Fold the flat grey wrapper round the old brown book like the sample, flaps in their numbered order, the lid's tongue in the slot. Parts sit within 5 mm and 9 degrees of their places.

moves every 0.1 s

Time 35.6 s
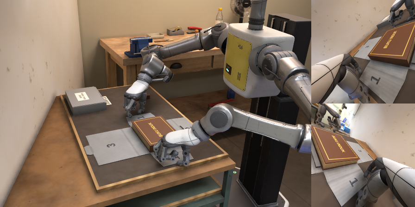C525 R480648529490599486442483420026t515521622i517581623m507547580r489543571e497616645 L514648448483599501598517490026t515479622i517420623m507453580r489457571e633614429

R503501494 L498500507
R503500496t500500501 L499499505500500500500t500501501
R504497497 L500495505
R504493498t501503501 L501491504t500498501
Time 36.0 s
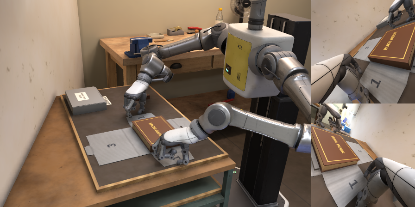C525 R480647528490599487442483420030t514517623i517581623m507547580r489543571e496616644 L513647449483599501598517489031t514484623i517420623m507453580r489457571e632614429

R501493503t501504500 L503493499t501496500
R499497507t501506499 L504497495t501494499
R499503507t501505499 L503502496
R500506503t500501499 L502506499t500499499
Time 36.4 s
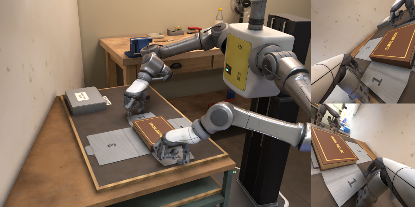C525 R480647530490599486442483420025t515522623i517581623m507547580r489543571e497616646 L514647448483599501598517489026t515478623i517420623m507453580r489457571e633613429

R501505498t500499499 L500505503
R503501495499500500500 L498501506501500500500t500501500
R503498497494500497500t500498500 L499498506506500503500
R501496500488500495500 L500495503512500505500
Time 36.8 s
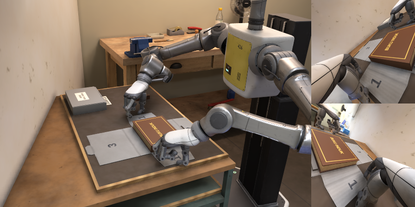C525 R480648528493598481442480421029t514519622i517581623m507547580r489543571e497618645 L513648449481598507598520490028t514481622i517420623m507453580r489457571e633615429

R501493502485500494500e509516518 L502493502514500506500
R502490502485500494500t501503500 L501490501514499507500t501497500
R502485500488501495500t501505500 L500485503512499506500t501495499
R503481497490501496500t501506500 L499481505510500505500
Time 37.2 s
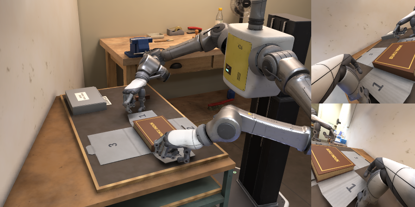C525 R481643528500593464440471426031t514516623i517581623m507547580r489543571e501623652 L513643449473593524595529495031t514483622i517420623m507453580r489457571e638616430

R504479494491500496500t501507500 L498479507508500504500t501493499
R505480491492500496500t502508499 L496480510507499503500t501492499
R507480486492501497500t502508499 L494480514507499503500t501492500
R508480481492501497500t502509499 L491480519507499503500t501491500
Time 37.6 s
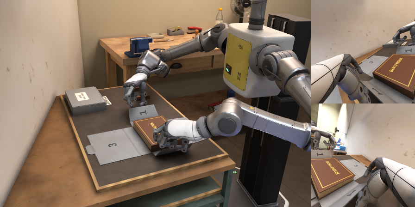C525 R483634524505589454438466429027t515521622i517581623m507547580r489543571e501624651 L511634454469589533594534498026t515479622i517420623m507453580r489457571e637615430

R509484476493501497500 L488483524507499503500
R511487474495500498500 L488487527505500503500
R511496478t500502500 L491497523503500502500
R508504484 L493504518t500499500
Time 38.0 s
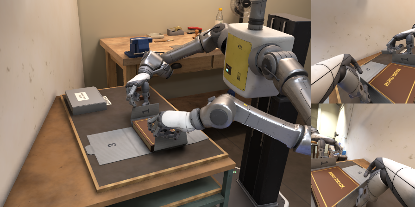C525 R487631513507586449438464431022t516526621i517581623m507547580r489543571e500626642 L506631463467586539593536500021t516474622i517420623m507453580r489457571e632619430

R507509486500498502500t500499501e501503487 L494508516499500500500t500501500
R509509485502495504500t500498501 L493509517496500498500t500502500
R510508482504492506500t500497501 L492508520494500497500t499503500
R511508479506490507500t499496501 L491509521492500497500t499504501i500501500
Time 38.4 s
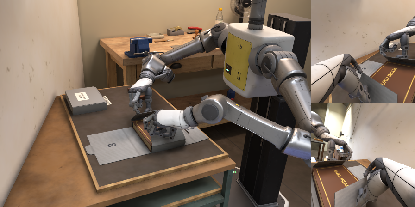C525 R490634508506588452444463426022t516526621i517582624m507547580r489543571e500625636 L503634469469589535594534498023t516475621i516418623m507453580r489457571e625623431

R511508480508489508500t499495502i499498499 L492508519490500497500
R510507484508489508500t499495502 L494506516489500496500t499504501
R509504488508489508500 L496505513490500496500t499503501
R508503491507489507500 L497504509492500496500
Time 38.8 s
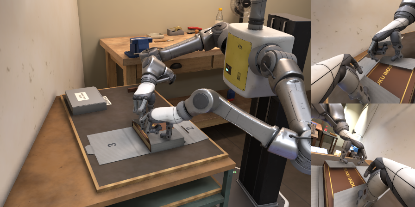C525 R494638500502594465464468412027t515521623i517580623m507547580r489543571e496616628 L500638476475595520596527494026t515479622i517420623m507453580r489457571e616624431

R505501495504493504500t500498500 L499502506495500498500
Rt500499500 Lt500501501
hold
hold
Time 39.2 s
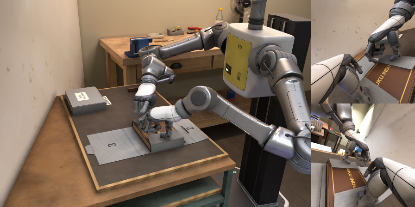C525 R494638499501595468468470410027t515520623i517580623m507547580r489543571e495612626 L500639476476596517596525493027t515479623i517420623m507453580r489457571e614624431

Rt500500499
hold
R503501500500498503500 L500498503499503499500t499505502i500496502
R508503500501493509500t500501500 L499495507497510498500t498510506i500493505
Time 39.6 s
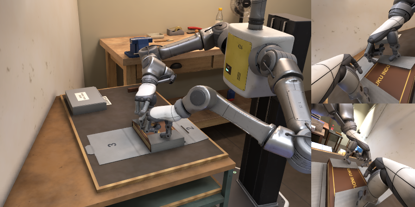C525 R495638499500595468469470410027t515520622i517580623m507547580r489543571e495612626 L500638476477596517597525491028t515480623i517419624m507453580r489457571e613623431

R511503500501489514500 L497492510495515498500t497516509i500494507
R510502500500488515500 L496491512494517498500t496519507i500490509
R508501499500487515500 L495492512495517497500
R507501499501487515500t500499501 L495495512495516497500t498513500i500491503
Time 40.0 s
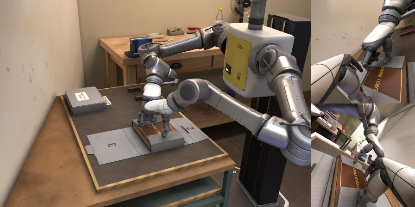C525 R498639498484593468495467406026t515522621i517580623m507547580r489543571e494609626 L498635481486598514592518464054t511500632i516405635m507453580r489457571e606614428

R507502500501488515500 L496498513495516497500t498516498i500489501
R507502501500488515500 L497500514495516497500t498513498i500489501
R507502501500487515500t500499501 L497500515495516497500t498510499i500489499
R507503501500487515500 L498501515495516498500t499503500
